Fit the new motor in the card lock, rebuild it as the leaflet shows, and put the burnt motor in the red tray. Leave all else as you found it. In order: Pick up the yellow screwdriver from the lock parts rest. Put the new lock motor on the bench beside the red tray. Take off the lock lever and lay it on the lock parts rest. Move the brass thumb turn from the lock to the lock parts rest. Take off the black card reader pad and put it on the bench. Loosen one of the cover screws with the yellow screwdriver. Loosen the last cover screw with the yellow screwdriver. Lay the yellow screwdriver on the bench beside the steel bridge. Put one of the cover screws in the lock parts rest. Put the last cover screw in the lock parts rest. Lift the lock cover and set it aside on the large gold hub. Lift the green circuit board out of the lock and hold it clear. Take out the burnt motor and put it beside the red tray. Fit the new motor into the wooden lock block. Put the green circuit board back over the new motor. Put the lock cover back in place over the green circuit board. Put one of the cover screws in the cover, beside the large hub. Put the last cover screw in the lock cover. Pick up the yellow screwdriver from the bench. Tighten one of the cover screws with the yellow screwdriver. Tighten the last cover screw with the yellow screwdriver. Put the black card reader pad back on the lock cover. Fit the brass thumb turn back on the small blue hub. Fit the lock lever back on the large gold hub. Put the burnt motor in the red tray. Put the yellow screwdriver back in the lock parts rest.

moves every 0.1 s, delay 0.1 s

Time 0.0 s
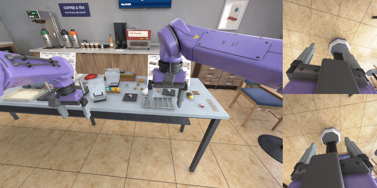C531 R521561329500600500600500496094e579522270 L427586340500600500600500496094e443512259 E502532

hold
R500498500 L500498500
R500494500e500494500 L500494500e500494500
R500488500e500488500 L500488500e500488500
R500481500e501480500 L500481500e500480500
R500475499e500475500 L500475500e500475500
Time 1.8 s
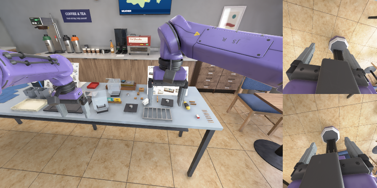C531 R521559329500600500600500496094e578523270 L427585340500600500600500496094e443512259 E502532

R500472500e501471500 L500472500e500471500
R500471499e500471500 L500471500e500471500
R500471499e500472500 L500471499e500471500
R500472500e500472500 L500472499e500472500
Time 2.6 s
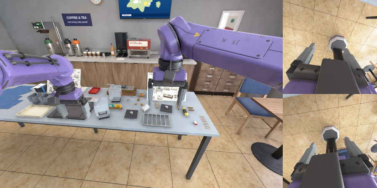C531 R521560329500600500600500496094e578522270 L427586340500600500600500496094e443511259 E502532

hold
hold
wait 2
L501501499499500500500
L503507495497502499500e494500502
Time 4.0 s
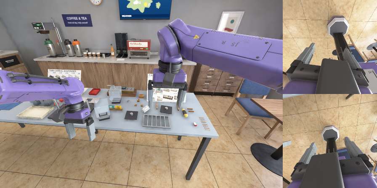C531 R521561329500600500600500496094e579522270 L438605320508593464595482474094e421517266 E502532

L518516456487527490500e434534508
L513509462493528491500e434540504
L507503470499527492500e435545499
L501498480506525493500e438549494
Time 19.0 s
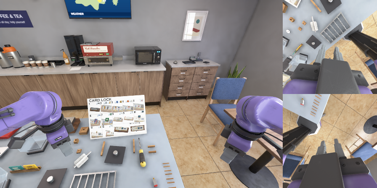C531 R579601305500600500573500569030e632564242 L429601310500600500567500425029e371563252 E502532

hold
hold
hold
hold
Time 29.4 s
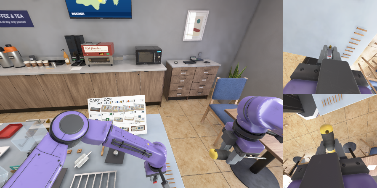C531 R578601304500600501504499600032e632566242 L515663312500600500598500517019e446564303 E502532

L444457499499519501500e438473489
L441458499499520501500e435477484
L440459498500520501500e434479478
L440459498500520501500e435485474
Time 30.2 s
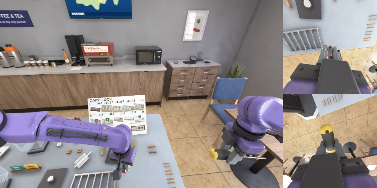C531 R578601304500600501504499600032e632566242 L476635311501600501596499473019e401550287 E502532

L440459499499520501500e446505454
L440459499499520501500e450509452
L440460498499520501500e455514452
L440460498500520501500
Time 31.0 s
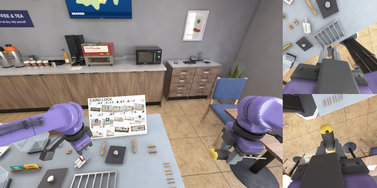C531 R579601304500600501504499600032e632566242 L441610310501600501577499437019e375557260 E502532

L462474500499513502500
L474483500499509501500
hold
hold
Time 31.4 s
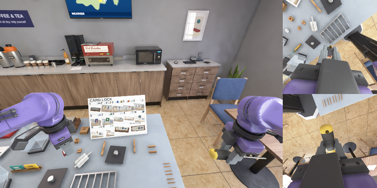C531 R579601304500600501504499600032e632566242 L429602310501600500567500426019e371562251 E502532

L498499500
hold
hold
B500500499
B500500496
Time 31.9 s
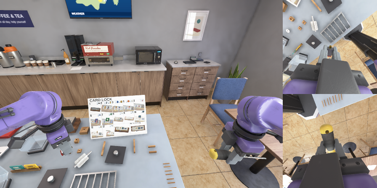C531 R578601304500600501504499600032e632566242 L429601310500600500567499426019e371563251 E502532

B500500490
B500500484
B500500479
R501500499 B500500474
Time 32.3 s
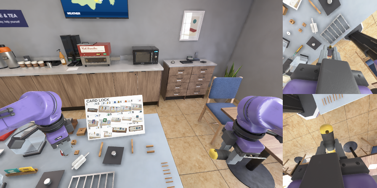C531 R579601304500600501504499600032e632566243 L429602310500600500567499426019e371563250 E503532

L501500500 B500500469
B500500464
B500500460
B500500455
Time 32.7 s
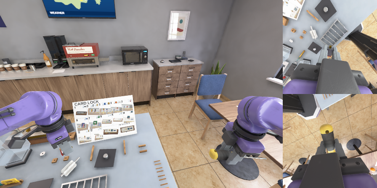C531 R579601304500600501504499600032e632566244 L429602310500600500567499426019e370562249 E502532

B500500451
R501500499 B500500446
B500500442
B500500438
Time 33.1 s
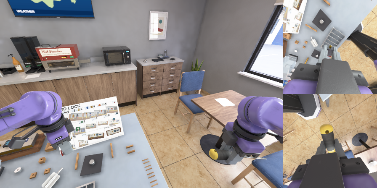C531 R579601304500600501504499600032e632566242 L429602310500600499567499426019e371562251 E502532

L501499500 B500500434
B500500430
B500500427
B500500425
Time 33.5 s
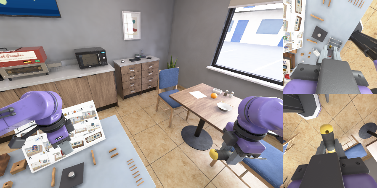C531 R579601304500600501504499600032e632566242 L429601310500600499567499426019e371562251 E502532

L500500500 B500500422
B500500419
B500500417
B500500415
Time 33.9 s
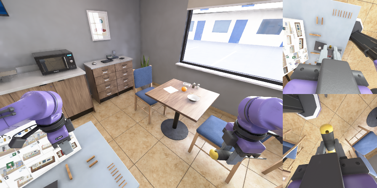C531 R579601304500600501504499600032e632566242 L429601310500600499567499426019e371562251 E502532

R501499499 B500500413
B500500412
B500500411
B500500410
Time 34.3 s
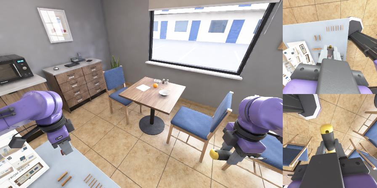C531 R579601303500600501504499600032e632566241 L429602310500600499567499426019e371562251 E502532

B500500410
B500500410
L500500500501501500500 B500500410
B500500410
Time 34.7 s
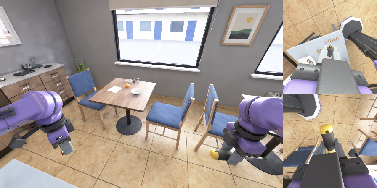C531 R579601303500600501504499600032e631566246 L429602310500600499567499426019e370562247 E502532

B500500411
L500500499500500500500 B500500412
B500500414
B500500416
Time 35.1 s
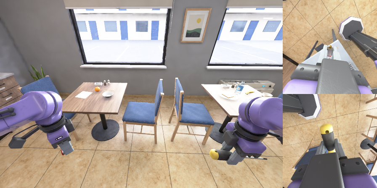C531 R579601303500600501504499600032e631566246 L429602310500600500566500425019e370562247 E502532

L500499499 B500500418
B500500420
B500500423
B500500426
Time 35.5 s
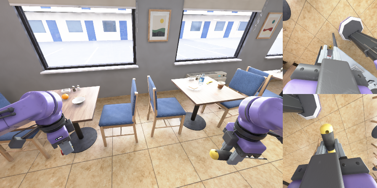C531 R579601303500600501504499600032e632566241 L429601310500600500566500425019e371562251 E502532

R499500500 B500500429
B500500432
B500500436
B500501440
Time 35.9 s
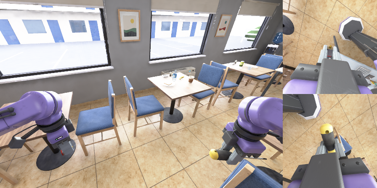C531 R579601304500600501504499600032e632566242 L429601310500600500566500425019e371562251 E502532

B500501444
B500501449
L499500499 B500501453
B500501458
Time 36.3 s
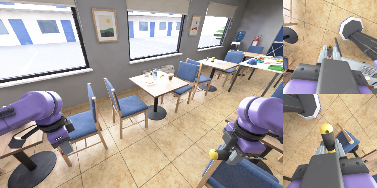C531 R579601304500600501504499600032e632566242 L429601310500600500566500425019e371562251 E502532

R499499500 B500501462
B500501467
B500501472
B501501477
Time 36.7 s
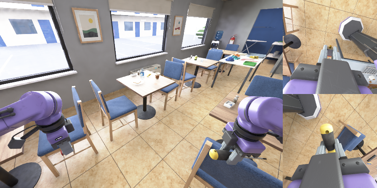C531 R579601304500600501504499600032e632566242 L429601310500600500566500425019e371562251 E502532

L499500500 B501501482
R499500501 L499500500500499500500 B500501487
B500501493
L499500499
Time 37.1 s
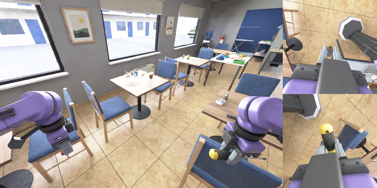C531 R578601304500600501504499600032e632566242 L429601310500600500567500426019e371562251 E502532

B503501504
B506501510
B509501515
B513501519
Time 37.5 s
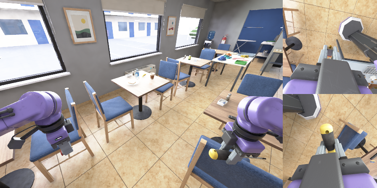C531 R578601304500600501504499600032e632566242 L428601310500600500567500426019e371563251 E502532

B517501523
R499500501 L499500500 B520501527
B523501532
B526501538
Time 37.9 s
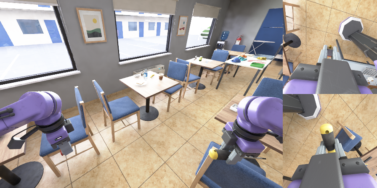C531 R578601304500600501504499600032e632566242 L428601310500600500567500426019e370563251 E502532

R499499501 B529501542
B532502546
B535502551
B538502555
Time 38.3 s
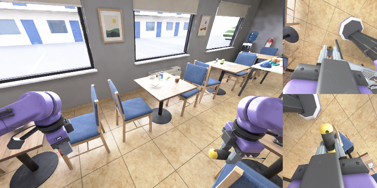C531 R578601304500600501504499600032e632566243 L428601310500600500567500426019e370563251 E502532

R499500501 B541502558
R499500501 L499500500 B543502564
B545503568
R499500501500499499500 B547503572
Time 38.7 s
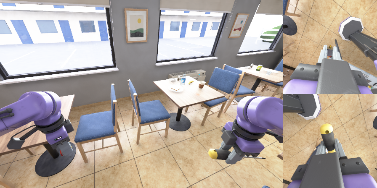C531 R578601304500600501504499600032e632566242 L428601310500600500567500426019e370563251 E502532

B549503574
B550503576
R499499500 B552504580
B554504583
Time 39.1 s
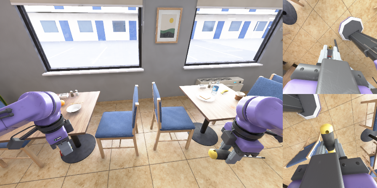C531 R578601304500600501503499600032e632566236 L428601310500600500567500426019e371563252 E502532

R498499500 B555504585
L498501500 B555504586
B555505588
L498500499 B556505588
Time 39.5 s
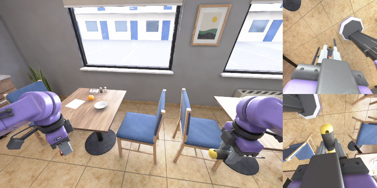C531 R578601304500600501503499600032e632566242 L428601309500600500567500426019e370563250 E502532

B557505588
B557505587
B556505587
B556505586
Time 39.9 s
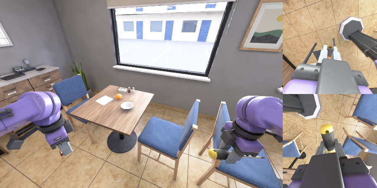C531 R578601304500600501503499600032e632566235 L428601310500600500567500426019e371563252 E502532

B555505585
B554505583
B553505580
B552504578
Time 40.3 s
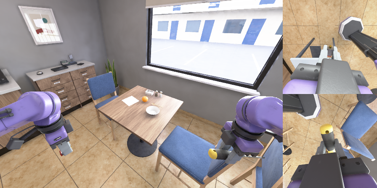C531 R578601304500600501503499600032e632566243 L428601310500600500567500426019e370563250 E502532

B550504575
B548504573
B546504570
L499500499 B544503566
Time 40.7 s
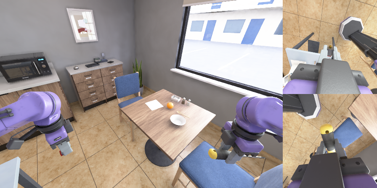C531 R578601304500600501503499600032e632566236 L428601309500600500567500426019e371563251 E502532

B542503561
B540503558
B537502554
R500499499 B534502549
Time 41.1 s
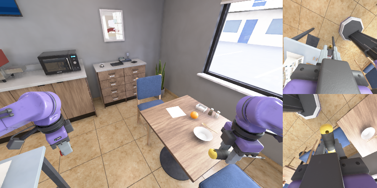C531 R578601304500600500503499600032e632565242 L428602310500600500567500426019e370563250 E502532

R500499498 B531502545
B529501540
L500499499 B526501534
B522501530
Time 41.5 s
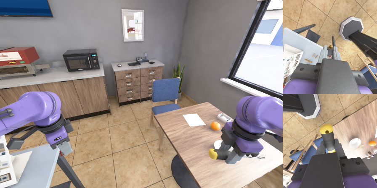C531 R578601304501600501503499600032e632566242 L428602310500600500567500426019e371563250 E503532

B518501526
R501499498 B515500521
B512500517
R501499498500501500500 L501500499 B508500513
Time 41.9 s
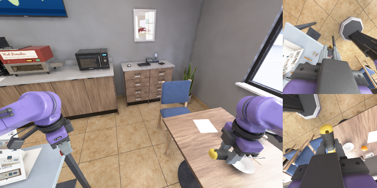C531 R578601304500600501503499600032e632566242 L428601310500600500567500426019e371563251 E502532

B505500509
hold
hold
hold
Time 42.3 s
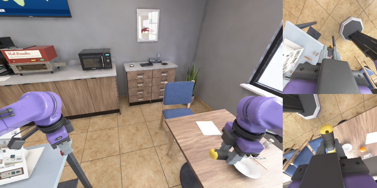C531 R579601304500600500504500600032e632566242 L428602310500600500567500426019e371563251 E502532

hold
hold
hold
hold
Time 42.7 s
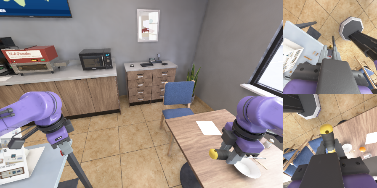C531 R579601304500600501504499600032e632566242 L429602310500600500567500426019e371563251 E502532

hold
hold
hold
B504500501
B509500503
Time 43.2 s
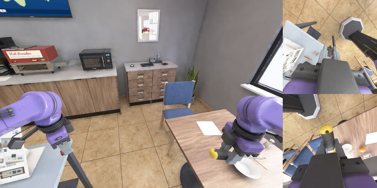C531 R578601304500600501504499600032e632566243 L428601310500600500567500426019e371563252 E502532

B515500505
B521500506
B527500507
B532500508
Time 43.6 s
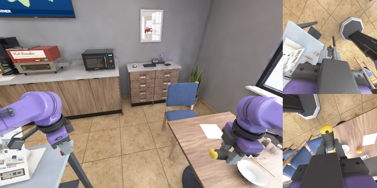C531 R578601304500600501504499600032e632566243 L429601310500600500567500426019e371563251 E502532

B537500511
B543500514
B548500517
B552501519
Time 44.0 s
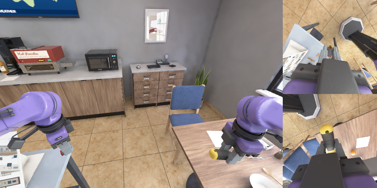C531 R578601304500600501504499600032e632566243 L428601310500600500567500426019e371563252 E502532

B556501522
B560501523
L499500500 B563501523
B566501526
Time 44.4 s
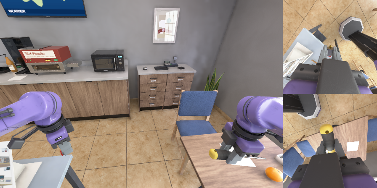C531 R578601304500600501504499600032e632566243 L428601310500600500567500426019e371563251 E502532

B569502527
R499500501 B572502528
B574502527
B575502527
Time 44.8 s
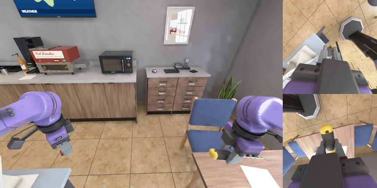C531 R578601304500600501504499600032e632566243 L428601310500600500567500426019e371563251 E502532

B576502529
B577502529
B577502529
B576502529
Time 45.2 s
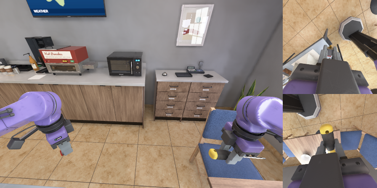C531 R578601304500600500504500600032e632566243 L428601310500600500567500426019e370563251 E502532

B576502529
B575502528
B573502527
B570502526
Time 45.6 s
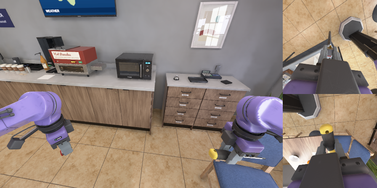C531 R578601304500600500504500600032e632566242 L428602310500600500567500426019e371563251 E502532

B567502526
B565502524
B562502522
B558501521
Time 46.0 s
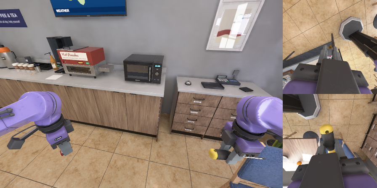C531 R578601304500600500504500600032e632566242 L428602310500600500567500426019e371563251 E502532

B553501519
B549501518
L500499498 B544501517
B539501514
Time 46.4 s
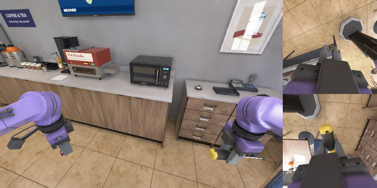C531 R578601304500600500504500600032e632566239 L428602310500600500567500426019e371563249 E502532

R500499498 B534501512
B529501510
B523500507
B517500504
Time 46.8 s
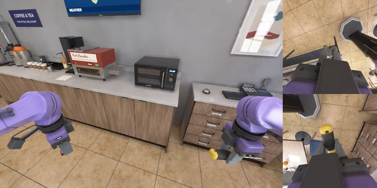C531 R578601304500600500504500600032e632566242 L428602310500600500567500426019e371563250 E502532

B511500504
B506500503
B503500505
B506500511
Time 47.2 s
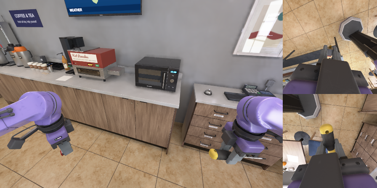C531 R578601304500600500504500600032e632566242 L428602310500600500567500426019e371563251 E502532

B511501520
B517501527
B522501533
R499500503 B527501539
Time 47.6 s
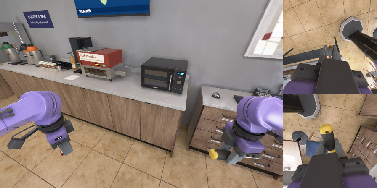C531 R578601304500600501504499600032e632566243 L428601310500600500567500426019e371563251 E502532

R499500502 B532501546
L499500499 B536502553
B540502561
B544503566
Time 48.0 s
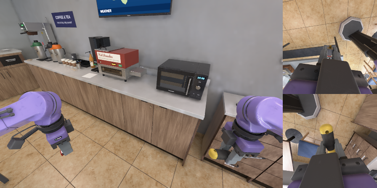C531 R578601304500600501504499600032e632566243 L428601310500600500567500426019e370563251 E502532

L498501501 B547503571
B550504576
B552504579
R498499500 B553504582
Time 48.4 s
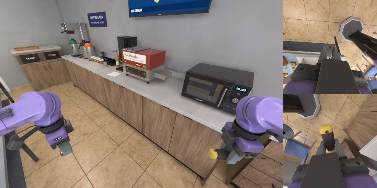C531 R578601304500600500504500600032e632566243 L428601310500600500567500426019e370563251 E502532

B554505584
R498499500 B555505586
B556505584
B555505582
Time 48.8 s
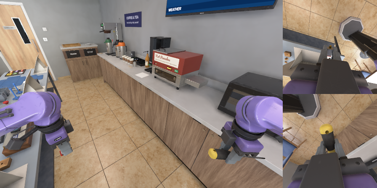C531 R578601304500600500504500600032e632565243 L428602310500600500567500426019e370563251 E502532

B554505582
B552504579
B550504574
B547504571
